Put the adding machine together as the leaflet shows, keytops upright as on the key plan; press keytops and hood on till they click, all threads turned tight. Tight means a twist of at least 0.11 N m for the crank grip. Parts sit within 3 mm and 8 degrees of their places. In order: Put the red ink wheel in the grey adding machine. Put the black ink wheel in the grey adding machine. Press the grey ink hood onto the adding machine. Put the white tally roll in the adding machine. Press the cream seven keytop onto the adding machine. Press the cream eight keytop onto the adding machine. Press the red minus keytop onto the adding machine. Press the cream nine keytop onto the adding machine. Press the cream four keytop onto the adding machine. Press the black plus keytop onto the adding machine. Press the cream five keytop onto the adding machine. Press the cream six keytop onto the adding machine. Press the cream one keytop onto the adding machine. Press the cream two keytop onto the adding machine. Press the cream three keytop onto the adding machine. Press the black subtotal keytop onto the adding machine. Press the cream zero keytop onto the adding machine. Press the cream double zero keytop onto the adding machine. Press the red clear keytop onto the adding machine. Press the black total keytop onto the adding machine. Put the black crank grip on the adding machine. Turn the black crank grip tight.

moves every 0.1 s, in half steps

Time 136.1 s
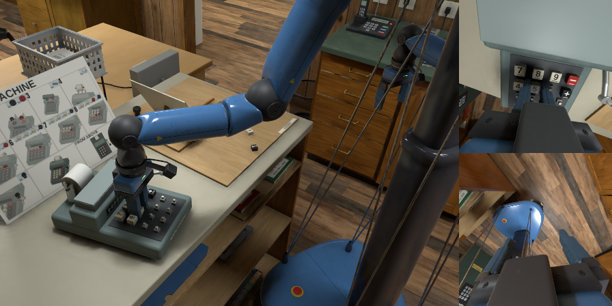C538 R637676544500600500588500547094e675614474 L449684425500600500533500595022e523620453

hold
hold
hold
L500486500
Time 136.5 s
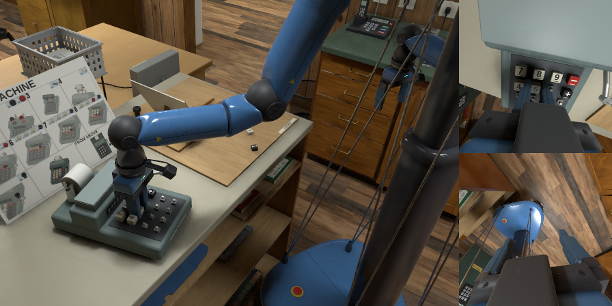C538 R637676544500600500588500547094e675614473 L448684424500600500533500595022e523620453

L503470504500500500512
L510456515500502500500
L524452535500506500500
L547466565500514500500
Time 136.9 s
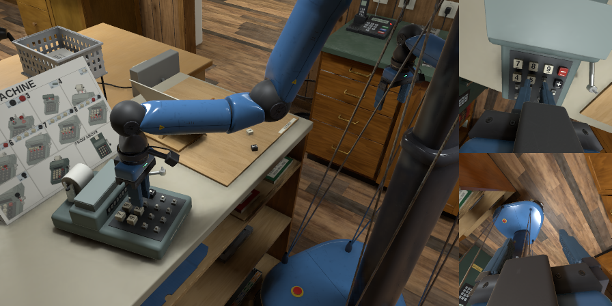C538 R637676544500600500588500547094e675614474 L451675428500600500535500594022e527622455

L566484595500520498500
L576498609500522498500
L577506613500522498500
L577508613502524498500
